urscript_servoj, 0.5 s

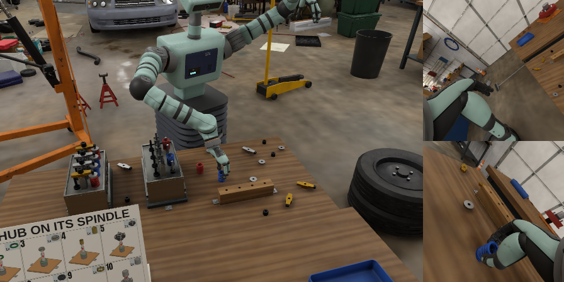R joints 85 59 -98 94 -149 55 -110, 600 -229 35, 0 0 -100, 100 -9 0, 21, tips 13 21 105, 18 54 106, 3 56 105. L joints 128 88 -66 92 142 -124 79, 458 317 536, 0 0 -100, -100 0 0, 81, tips 13 10 103, 18 -89 104, 3 -90 105. Torso joints 216. Base. Camera 1416 -851 834, -69 48 -53, 57 82 -1
servoj([1.4884, 1.0297, -1.7018, 1.6322, -2.6071, 0.9678, -1.9242]) # right
rq_move(189) # right
set_thumb([0.013, 0.021, 0.105]) # right
set_index([0.018, 0.054, 0.106]) # right
set_middle([0.003, 0.056, 0.105]) # right
servoj([2.2299, 1.5328, -1.1589, 1.6074, 2.4756, -2.1717, 1.3760]) # left
rq_move(0) # left
set_thumb([0.013, 0.010, 0.103]) # left
set_index([0.018, -0.089, 0.104]) # left
set_middle([0.003, -0.090, 0.105]) # left
set_torso([0.216])
set_base([0.000, 0.000, 0.0000])

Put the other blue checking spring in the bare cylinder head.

servoj([1.5901, 1.2421, -1.7046, 1.8498, -2.5532, 1.0677, -1.9627]) # right
rq_move(239) # right
set_thumb([0.014, 0.034, 0.102]) # right
set_index([0.017, 0.045, 0.103]) # right
set_middle([0.003, 0.052, 0.103]) # right
servoj([2.2307, 1.5335, -1.1589, 1.6086, 2.4763, -2.1722, 1.3769]) # left
set_base([0.000, 0.000, -0.0004])
